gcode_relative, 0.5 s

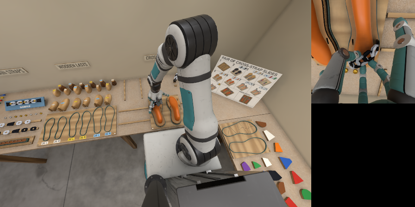R 453 108 91, -3 -3 -100, 79 61 -4, 26, tips 0 -21 147, 97 -32 141, 13 17 147, -12 16 147, -103 -33 137. Base. Camera 7 178 862, 49 -7 -87, -15 -99 0

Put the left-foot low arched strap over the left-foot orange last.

G91 G1 X0.4 Y0.0 Z-3.4 A0.0 B0.0 C0.0 S10.8
